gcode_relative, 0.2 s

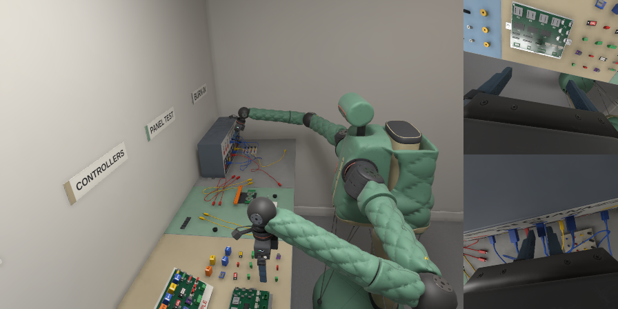R 836 -650 191, 43 0 -90, -1 -100 0, 24. L 456 698 256, 0 0 -100, 0 -100 0, 110. Base. Camera 341 1438 987, 23 -89 -40, -97 -20 -10

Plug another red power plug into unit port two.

T1 G91 G1 X-20.2 Y8.7 Z16.6 A0.0 B0.1 C-3.0 S23.7
M100 (base) -0.3 0.1 0.0
